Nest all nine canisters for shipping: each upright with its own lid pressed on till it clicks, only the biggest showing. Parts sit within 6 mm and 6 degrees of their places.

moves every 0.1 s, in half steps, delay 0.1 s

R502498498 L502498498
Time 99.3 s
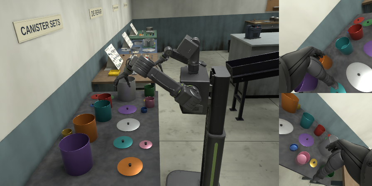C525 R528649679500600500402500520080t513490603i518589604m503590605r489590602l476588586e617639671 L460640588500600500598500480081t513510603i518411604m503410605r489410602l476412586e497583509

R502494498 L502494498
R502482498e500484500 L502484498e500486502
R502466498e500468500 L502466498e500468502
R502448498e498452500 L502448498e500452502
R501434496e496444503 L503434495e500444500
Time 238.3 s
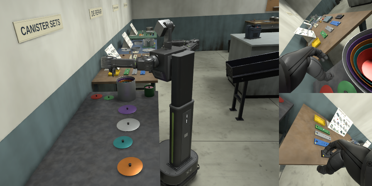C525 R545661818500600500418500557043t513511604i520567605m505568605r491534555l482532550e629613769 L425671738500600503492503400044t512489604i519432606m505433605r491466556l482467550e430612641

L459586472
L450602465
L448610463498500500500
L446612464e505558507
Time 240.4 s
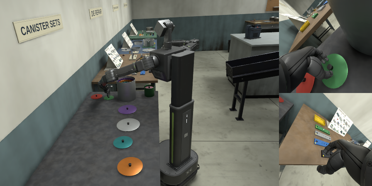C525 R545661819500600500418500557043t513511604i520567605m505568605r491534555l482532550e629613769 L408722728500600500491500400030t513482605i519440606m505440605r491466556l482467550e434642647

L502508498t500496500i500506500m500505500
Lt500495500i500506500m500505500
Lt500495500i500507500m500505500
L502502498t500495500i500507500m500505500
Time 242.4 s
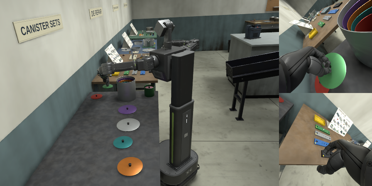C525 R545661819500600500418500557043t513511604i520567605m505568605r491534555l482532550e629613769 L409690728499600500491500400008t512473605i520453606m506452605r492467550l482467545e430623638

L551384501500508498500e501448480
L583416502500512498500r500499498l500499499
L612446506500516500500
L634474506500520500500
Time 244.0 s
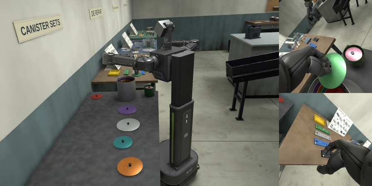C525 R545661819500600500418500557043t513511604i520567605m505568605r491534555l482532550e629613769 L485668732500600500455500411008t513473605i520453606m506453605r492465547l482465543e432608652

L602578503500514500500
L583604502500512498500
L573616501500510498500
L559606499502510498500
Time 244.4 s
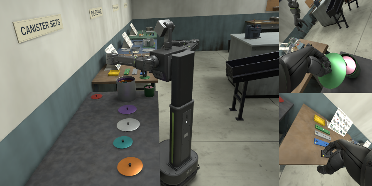C525 R545662819500600500418500557043t513511604i520567605m505568605r491534555l482532550e629613769 L503678733499600499447499415008t513473605i520453606m506453605r492465547l482465543e436614667

L546586499
L528554498502504500500
R499498496
hold
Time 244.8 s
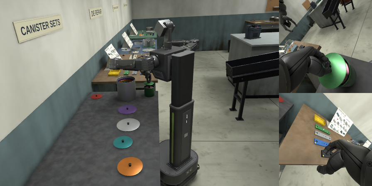C525 R545662819500600500418500557043t513511604i520567605m505568605r491534555l482532550e629613769 L512693734500600500443500418008t513473605i520453606m506453605r492465547l482465543e439627674

hold
L500500498
hold
L500506498498500500500
L495518497492500501500
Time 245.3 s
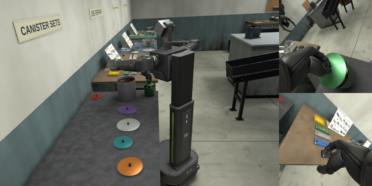C525 R545662819500600500418500557043t513511604i520567605m505568605r491534555l482532550e629613769 L512695734500600500443500418008t513473605i520453606m506453605r492465547l482465543e440628674

L495524497488500502500
L495522497
L498518498e505500509
L500514498e505502507
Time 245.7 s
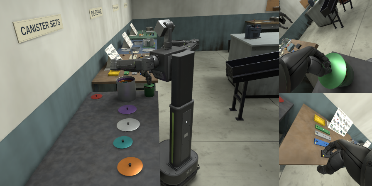C525 R545662819500600500418500557043t513511604i520567605m505568605r491534555l482532550e629613769 L512698734499600495443496418008t513473605i520453606m506453605r492465547l482465543e441628676

L502510500
L505506503
L507504505502500500500
L505504503506500497500
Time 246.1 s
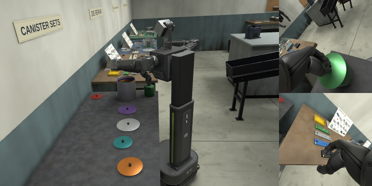C525 R545662819500600500418500557043t513511604i520567605m505568605r491534555l482532550e629613769 L512700734499600494443495418008t513473605i520453606m506453605r492465547l482465543e441628677

L500504498509500495500
L497506494511500492500
L497506492509500495500
L497504492
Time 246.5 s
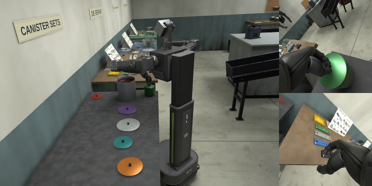C525 R545662819500600500418500557043t513511604i520567605m505568605r491534555l482532550e629613769 L512701735501600498443499418008t513474605i520453606m506453605r492465547l482465543e441631675

L497504494
L497508494
L499512494
L499516494
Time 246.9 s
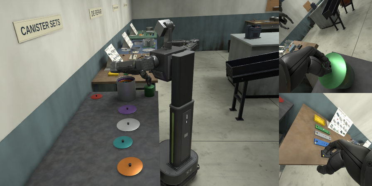C525 R545662819500600500418500557043t513511604i520567605m505568605r491534555l482532550e629613769 L512701734503600501443502418008t513473605i520453606m506453605r492465547l482465543e440632673

L499518496
L497518496
hold
hold
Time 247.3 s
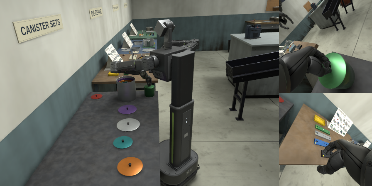C525 R545661818500600500418500557043t513511604i520567605m505568605r491534555l482532550e629613769 L512702734503600501443502418008t513473604i520453606m506452605r492465547l482465543e440633673

L497508496500500500500t501485495i498509496m499506497r500499500
L497500494t501482494i497511496m499508497
L497494496t501482493m499508496
L499492496
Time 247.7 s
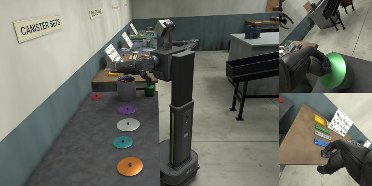C525 R545662819500600500418500557043t513511604i520567605m505568605r491534555l482532550e629613769 L512702734503600501443502418007t513472604i520452606m505452605r492464547l482465543e440633673

L499486496i498512495
L499478496
L497460494
L491438495
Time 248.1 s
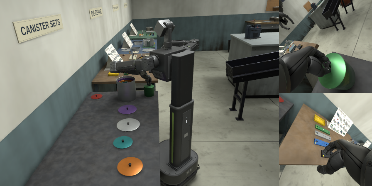C525 R545662819500600500418500557043t513511604i520567605m505568605r491534555l482532550e629613769 L512700734503600501443502418006t512472604i521454606m505452605r492464547l482465543e440632673

L483410494500498500500e484424490
L477382493500496500500t504482494i496509497m500509496
L475366492
L475360492500496500500
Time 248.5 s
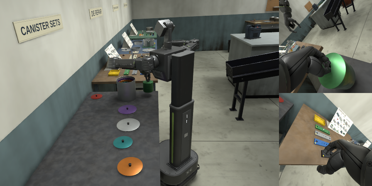C525 R545662819500600500418500557043t513511604i520567605m505568605r491534555l482532550e629613769 L509686733503600501444503417007t512472604i521453606m505452605r492464547l482465543e437623671

L475360492i497512495
L475360492498496500500
L473362492e500412460
L468368489498496500500e501424455
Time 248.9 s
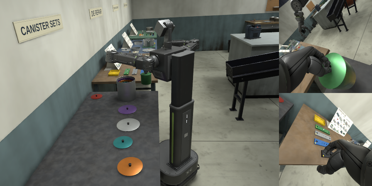C525 R545662819500600500418500557043t513511604i520567605m505568605r491534555l482532550e629613769 L505664733503600501446502416007t513473605i520453606m506453605r492464547l482465543e435607665

L447386486500494500500e495446440
L424408481500490502500e487470425
L397440477500486502500e483494416
L377466474498484502500e483510412
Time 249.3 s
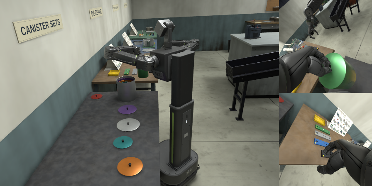C525 R545662819500600500418500557043t513511604i520567605m505568605r491534555l482532550e629613769 L496647731502600501449502414007t513473605i520453606m506453605r492464547l482465543e434597656

L367484473498482502500e483524410
L364494472498482502500e487526413
L365502474498482502500e490528421
L371508473498482502500t502481493i498511495e496524432
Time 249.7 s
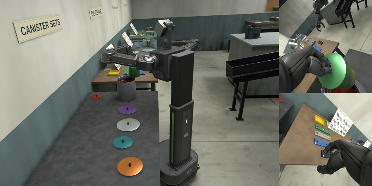C525 R545662819500600500418500557043t513511604i520567605m505568605r491534555l482532550e629613769 L475645727501600501457501410007t513473605i520453606m506453605r492464547l482465543e431600641

L389510476500484502500e498522446
L412508481500488502500
L446504488500492502500
hold
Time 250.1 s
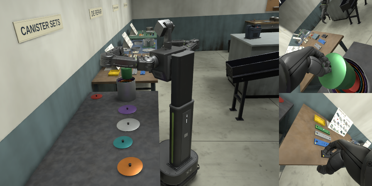C525 R545661819500600500418500557043t513511604i520567605m505568605r491534555l482532550e629613769 L458647724501600501465501406007t513473605i520453606m506453605r492464547l482465543e431604630

hold
L499496496
hold
Li498510496m499509495
